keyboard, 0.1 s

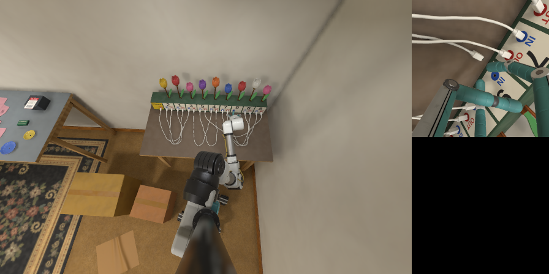R 218 1075 653, 4 77 64, 5 -64 77, 46, tips 0 53 154, 15 9 199, -15 9 199. Base. Head -72 66. Camera 1992, 0 91 40, 100 0 0

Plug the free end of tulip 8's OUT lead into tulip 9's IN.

> w1 q1
